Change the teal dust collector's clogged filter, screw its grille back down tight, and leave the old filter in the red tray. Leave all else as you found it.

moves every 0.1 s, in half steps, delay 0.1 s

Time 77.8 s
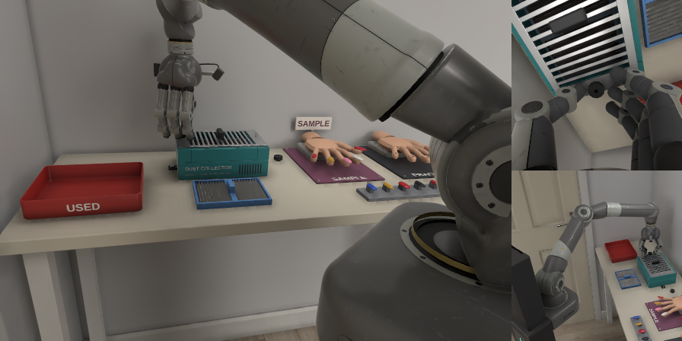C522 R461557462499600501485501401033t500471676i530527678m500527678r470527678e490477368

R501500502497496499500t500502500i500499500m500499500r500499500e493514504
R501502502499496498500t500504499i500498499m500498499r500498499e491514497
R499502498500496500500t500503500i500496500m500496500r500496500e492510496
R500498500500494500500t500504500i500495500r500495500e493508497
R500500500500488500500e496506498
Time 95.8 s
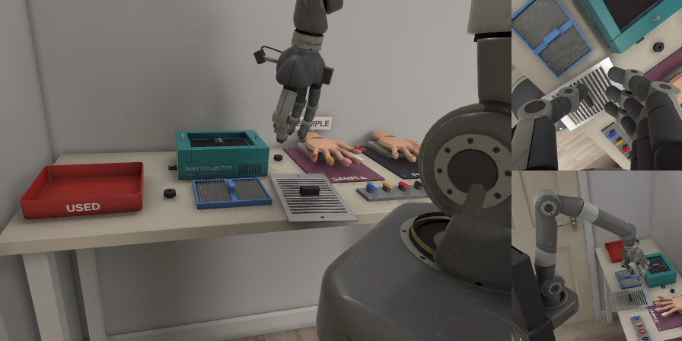C522 R522546437489598519549489587027t500474676i530524678m500524678r470525678e558429343

R422480553508556523500
R423486554507554524500
R423494554506554527500
R423502554507552529500
R428508551506548527500
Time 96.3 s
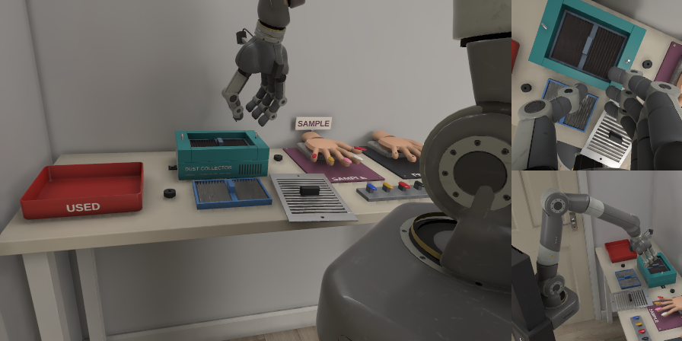C522 R500542453481592533587501549027t500474676i530524678m500524678r470525678e550431350

R445514537503538522500
R469518521504524517500
R490512509504512509500
hold
hold
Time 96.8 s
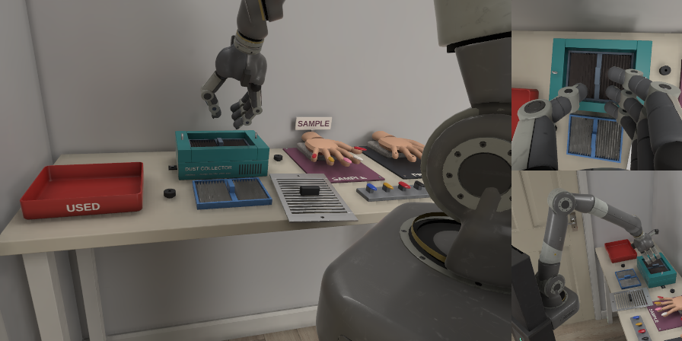C522 R489545460476588541596514526027t500474676i530524678m500524678r470525678e543434355

hold
hold
R491506516488500493500
R482512531476500485500
R480530535468498481500
R483544528461498478500e450560597
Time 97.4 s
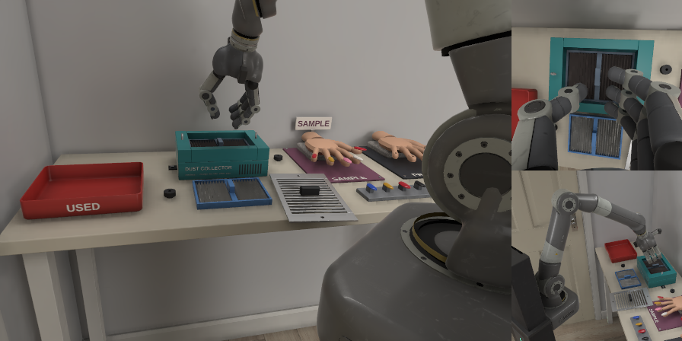C522 R488546463481593533596511525027t500474676i530524678m500524678r470525678e537437360

R485550527460500476500e461574611
R491554523468500481500e468572592
R496554508477500487500
R497538499487500495500
R498522501496500498500
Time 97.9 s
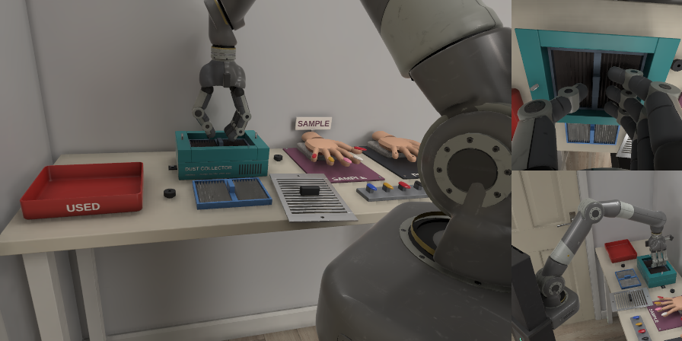C522 R485560468499600502597500523027t500474676i530524678m500524678r470525678e526455384

R500508500
R501502497
hold
R500500500
Rt500502500i500498500m500497500r500498500
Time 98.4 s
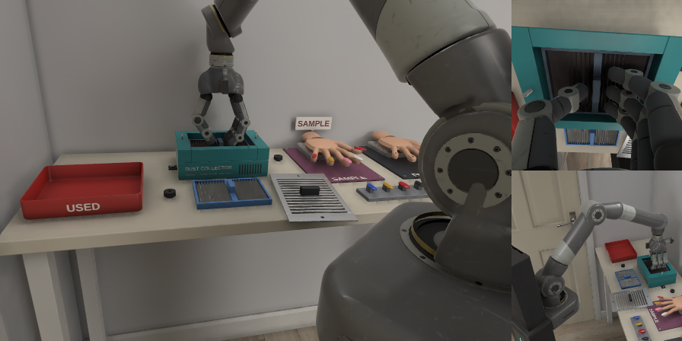C522 R485563468500600500597500523027t500474676i530524678m500524678r470525678e525457386

Rt500505500i500496500m500495500r500496500
Rm500495500
Rt500505500i500496500m500495500r500496500
Rt500505500i500496500m500495500r500496500
Rt500505500i500496500m500495500r500496500
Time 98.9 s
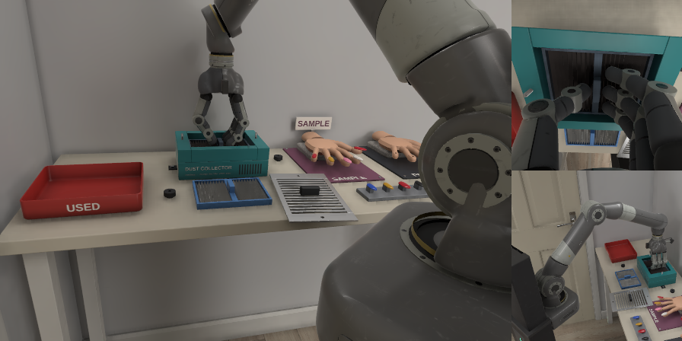C522 R485563468500600500597500523016t500479676i530520678m500518678r470520678e525457386

Rt500505500i500496500m500494500r500496500
Rt500505500i500496500m500494500r500496500
Rt500499500i500496500m500499499r500496500
Rt500499500i500496500m500500499r500496500
Ri500496500r500496500
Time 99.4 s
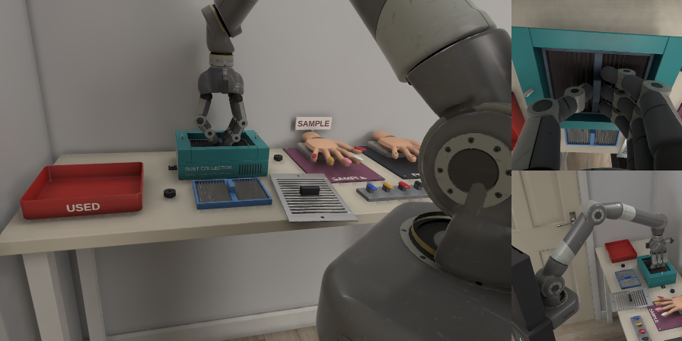C522 R485563468500600500597500523010t500482676i530514678m500515679r470514678e525457386

Ri500496500r500496500
Ri500496500r500496500
Ri500496500r500496500
Rt500502499i500501500m500499499r500501500
Rt500506498i500499499m500497499r500499499
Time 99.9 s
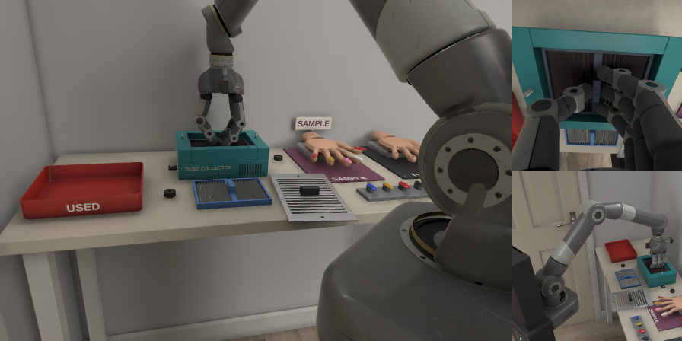C522 R485563468500600500597500523010t500482676i530509678m500515678r470510678e525457386

Rt500510496i500498498m500495498r500498498
Rt500511496i500496498m500493498r500496498
hold
Rt500508497
Rm500492497
R503496501
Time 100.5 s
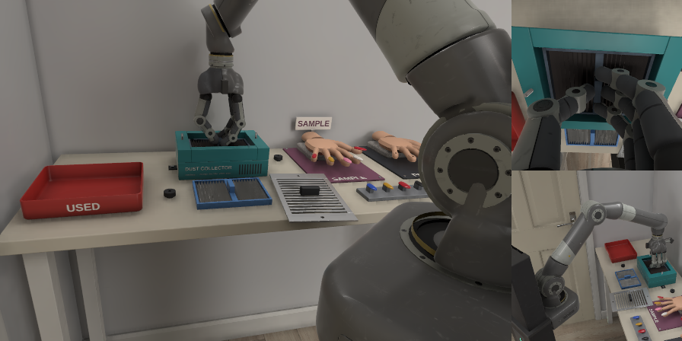C522 R485563468500600500597500523008t500485675i530506676m500516678r470506676e525457386

R501490502
R501480502
R500472500
R500462500
R499454498
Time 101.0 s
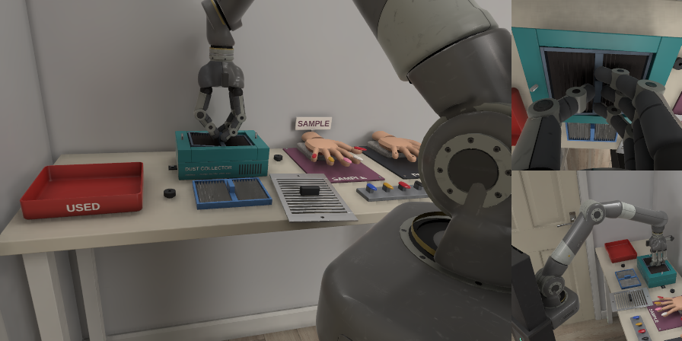C522 R485557468500600500597500524007t500486675i530506676m500516678r470506676e526455384

R490444492
R477438480
R454446461m500490497
R434462445
R421476437
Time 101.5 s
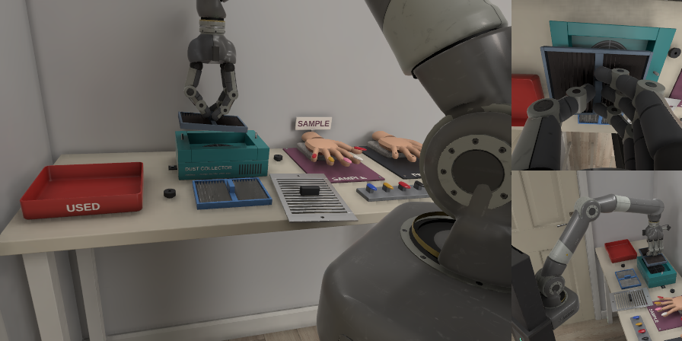C522 R475543460500600500597500523007t500486675i530506676m500516679r470506676e524451377

R419486434
R418492432498498501500
R418496432
R419502434
R419506434
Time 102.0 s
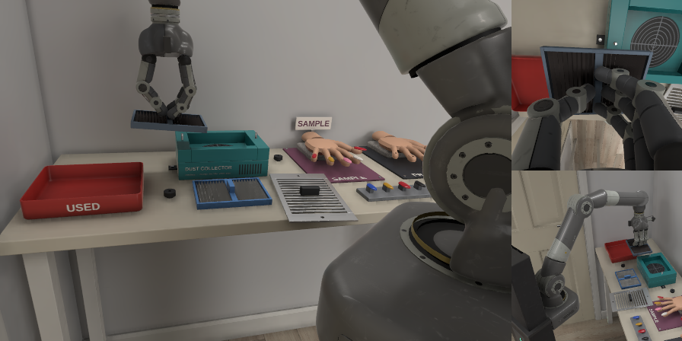C522 R455541443500600500597500524007t500486675i530506676m500516679r470506676e518450371

R419512434
R421516433e470514484
R421522433e468516485
R424530438500498500500e463522484
R426544441e459528486
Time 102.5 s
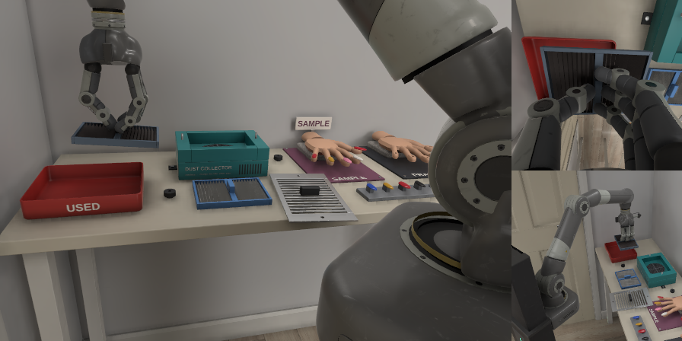C522 R432546425500600500597500524007t500486675i530506676m500516679r470506676e509454365

R435556447
R458554466
R482544483t500506498i500499500m500489496r500499500
R495524496
R499508498
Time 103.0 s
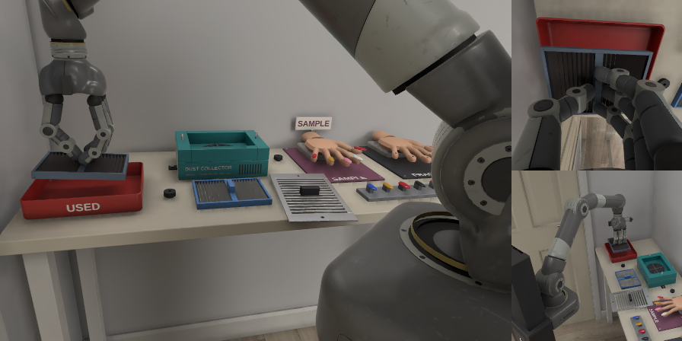C522 R420559415500600500597500525007t500485675i530505676m500516679r470506676e499462363

hold
hold
hold
hold
R501504509502500496500
R501512516503500491500
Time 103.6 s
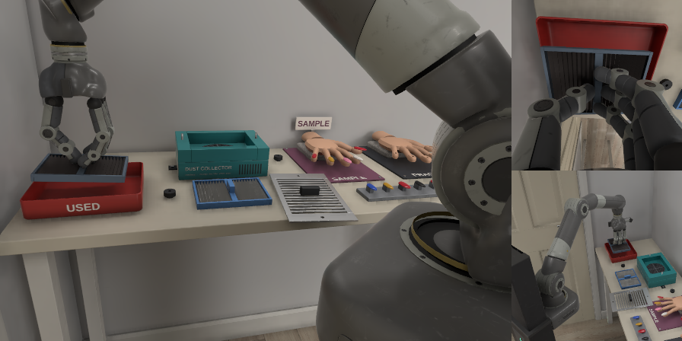C522 R420559415500600500597500525007t500485675i530505676m500516679r470505676e499462363

R501524512502500489500
R499532506
R500534500501498497500
R501534502
R500534500
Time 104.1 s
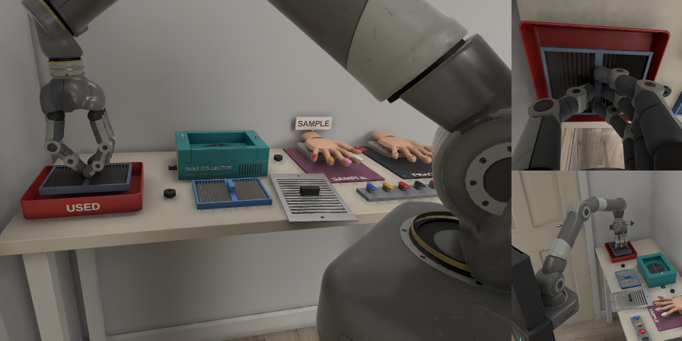C522 R420567417507600501596493526007t500485675i530505676m500516679r470505676e495468364

R502530499
R502522499
R500514500
R498506501
hold
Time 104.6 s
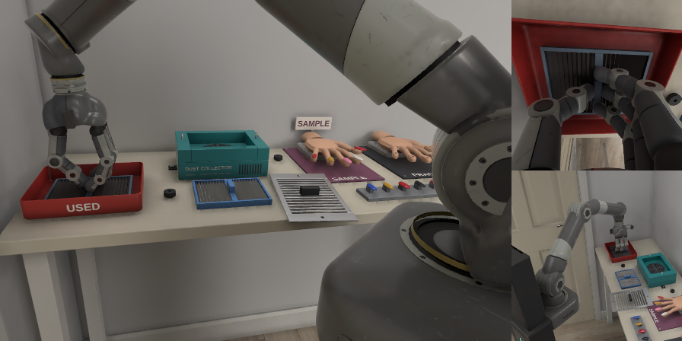C522 R420574417507600501596493526007t500485675i530505676m500516679r470505676e493470365

hold
Rm500488495r500499500
Rt500505498m500491496
Rt500502499m500497499r500499500
R502500499500498500500t500499500i500501500m500501500r500501500
R502500499500500500500t500498500i500503500m500502500r500503500
Rt500496500i500504500m500503500r500505500
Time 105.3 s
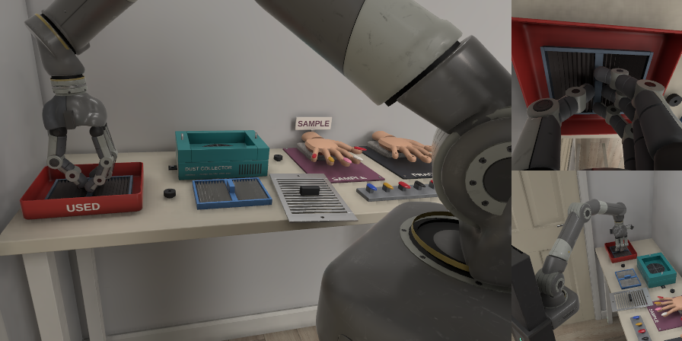C522 R420574417507600501596493526010t500484676i530506676m500518679r470506676e493470365

Rt500495500i500505500m500504500r500506500
R500498500t500491500i500514501m500509499r500514501
R500490500i500514502m500505499r500514502
R503478501i500512502
R512456499504500502500t500497500r500506501
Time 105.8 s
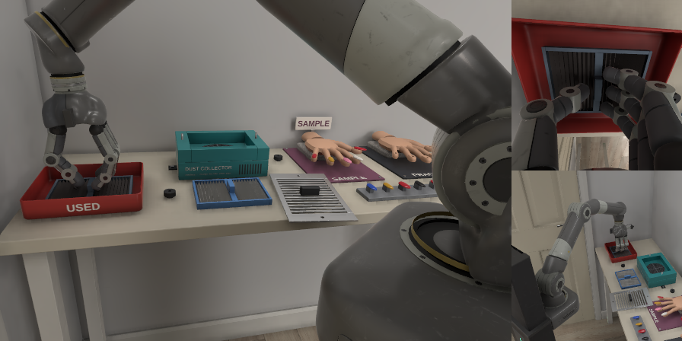C522 R420572417507600501596493526025t500476676i530519677m500524678r470520677e493470365

R528442498507502503500i500503501
R555444496509502506500
R581458498512500507500
R594468497512500507500i500501500
R596478493512500507500
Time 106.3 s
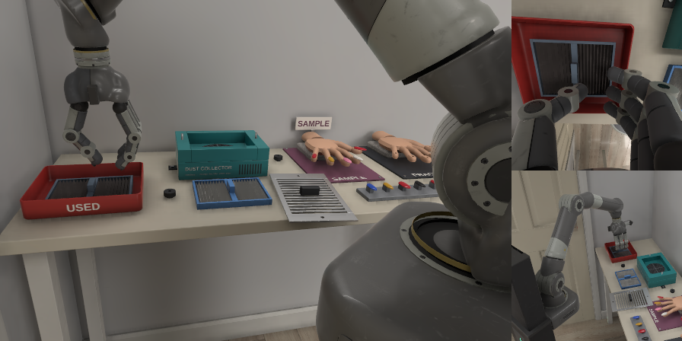C522 R435559417502600510597496525027t500474676i530523678m500524678r470523678e505454358

R598486494513500505500
R599490496512502504500
R600492495511502505500
R600496495512500507500
R599498493512500507500
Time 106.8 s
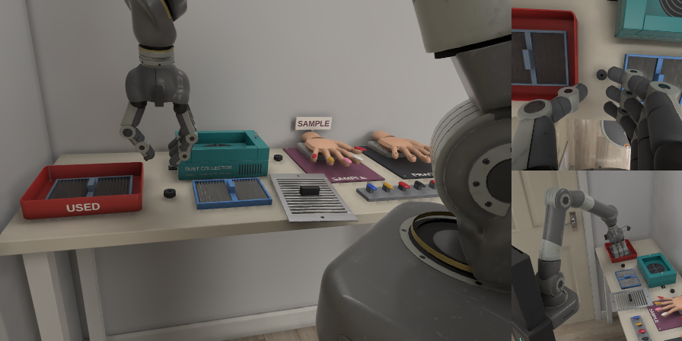C522 R462556416494598521597500524027t500474676i530524678m500524678r470523678e527437348

R598500494511502505500
R597504497511502505500
R599508496513500505500
R598512494513500505500
R589516496511500505500
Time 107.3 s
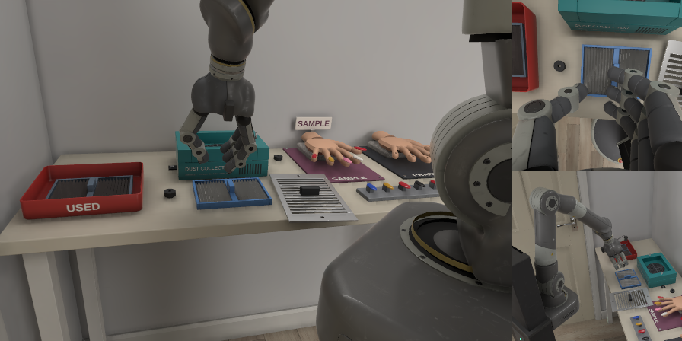C522 R489557415488594533597504524027t500474676i530524678m500524678r470523678e549429339

R563520496508502504500
R537520497506502501500
R514512500503500501500
R503504501
hold
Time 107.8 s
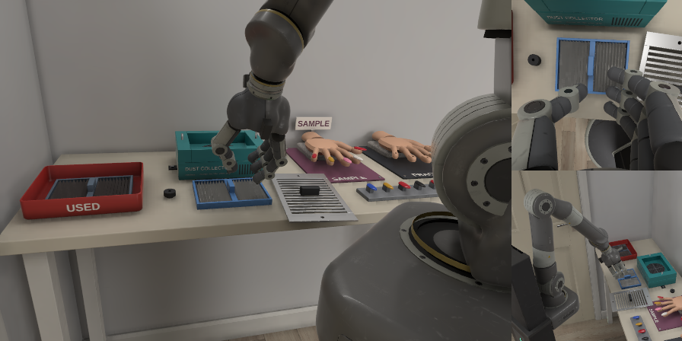C522 R501561414484591538597506524027t500474676i530524678m500524678r470523678e559428336

R500500500
R499500503499500498500
R494500516491500494500
R483504528480500492500
R474516540469500487500e427518559
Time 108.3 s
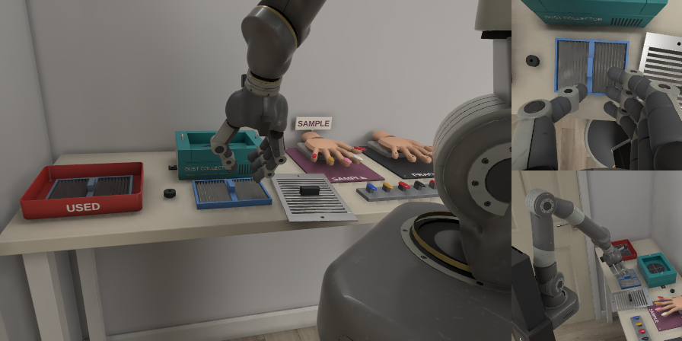C522 R501561416487593534597505524027t500474676i530524678m500524678r470523678e556428337

R470528545463500484500e416530586
R469536547458500485500e414542601
R478544532466498489500
R492546510479498495500
R500534500492500498500
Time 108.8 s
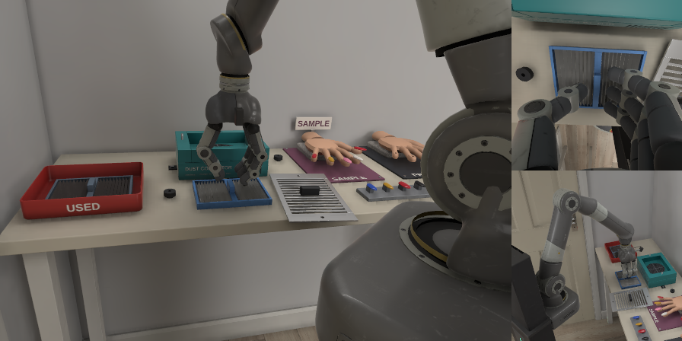C522 R494572425500600501597500524027t500474676i530524678m500524678r470523678e533438361

R500518500
hold
R502500499
hold
R500500500
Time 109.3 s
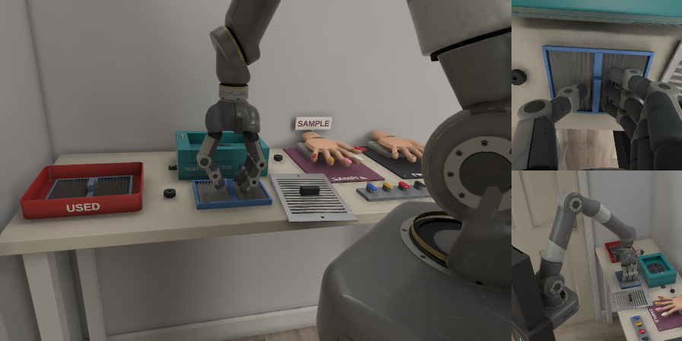C522 R494575425500600500597500523027t500474676i530524678m500524678r470523678e532439362

Rt500504500i500496500m500497500r500497500
R500502500i500495500m500496500r500496500
Rt500504500i500495500m500496500r500496500
Rt500504500i500495500m500496500r500496500
Rt500504500i500495500m500496500r500496500
Rt500504500i500495500m500496500r500496500
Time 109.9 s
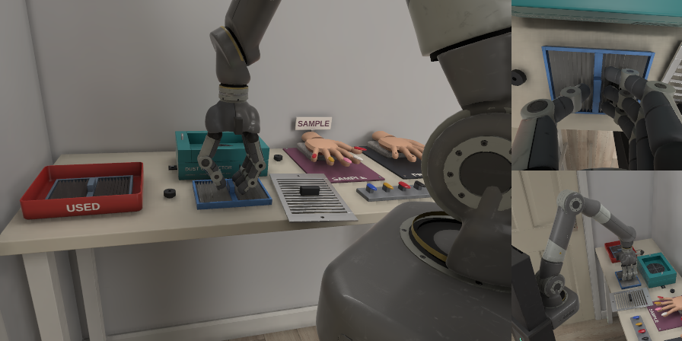C522 R494575425500600500597500523019t500478676i530519678m500520678r470519678e532439363

Rt500504500i500495500m500496500r500496500
Rt500504500i500495500m500496500r500496500
Rt500504500i500495500m500496500r500496500
Rt500499500i500495500m500501500r500496500
Ri500495500m500501500r500496500
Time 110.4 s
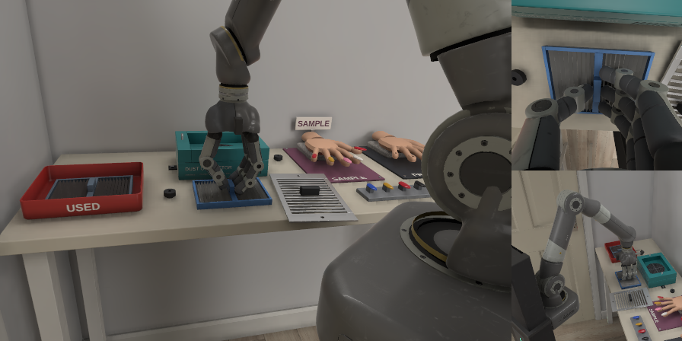C522 R494575425500600500597500523010t500483676i530511678m500516678r470514678e532439362

Rr500496500
Rr500496500
Rt500503499i500499499m500498499r500500499
Rt500507498i500497499m500496499r500499499
Rt500505500i500499500m500495500r500498500
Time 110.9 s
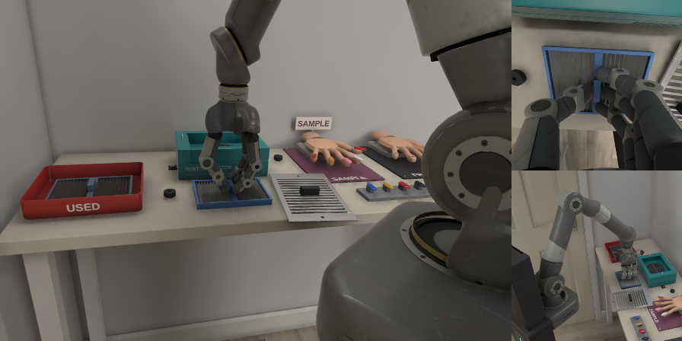C522 R494575425500600500597500523011t500482676i530506678m500516678r470509677e532439362

Rt500501500m500499500r500501501
Rt500503499i500499500m500497499r500499500
Rt500507496i500496498m500495497r500497498
Rt500508496m500494497
Rt500509496i500495498m500493497r500496498
R501494502m500492498r500497500
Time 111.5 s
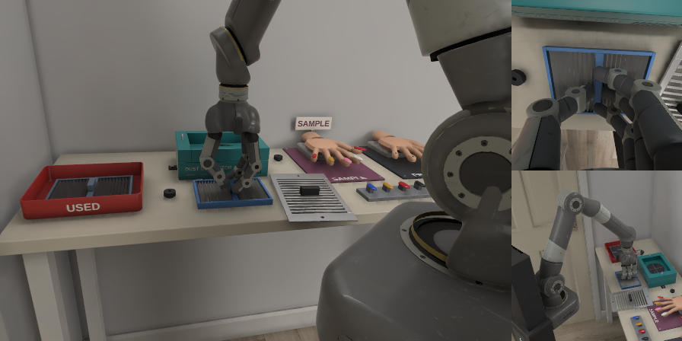C522 R494575425500600500597500523008t500485675i530503676m500516678r470506676e532439362

R501486502t500507498
R500468500
R499448503m500491497
R497428514m500490497
R495414525499500498500
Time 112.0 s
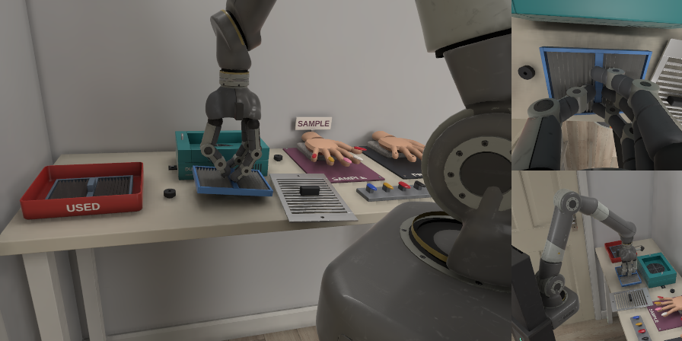C522 R494563427500600501597500523007t500487675i530500676m500517679r470503676e536436358

R491414540
R486422558
R484436576
R483452586
R481470593i500499500m500489496r500499500
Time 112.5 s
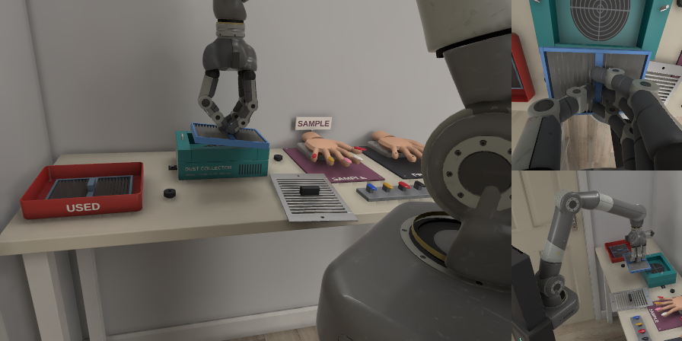C522 R490544444501600500597499523007t500486675i530500676m500517679r470503676e535439363

R478486597
R478508597
R482524587
R489532558
R495532528
